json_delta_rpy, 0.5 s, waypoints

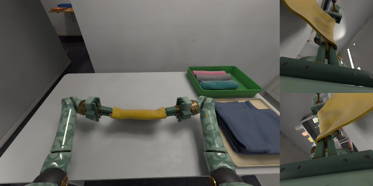R 474 -100 115, -19 98 -3, -16 -6 -98, 7. L 477 112 114, -18 -98 -4, 15 -7 99, 8. Base. Head 0 45. Camera 192 0 522, 71 0 -71, 0 -100 0

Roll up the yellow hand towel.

{"right": {"position": {"x": -13.6, "y": -1.2, "z": -16.5}, "rotation": {"roll": -3.1, "pitch": -19.8, "yaw": 2.4}, "grip": 0.05}, "left": {"position": {"x": -13.7, "y": 0.7, "z": -17.0}, "rotation": {"roll": 3.7, "pitch": -20.0, "yaw": -2.5}, "grip": 0.05}, "base": {"forward": 0.0, "left": -0.1, "turn_left": 0.0}, "head": {"pan": -0.1, "tilt": -0.1}}
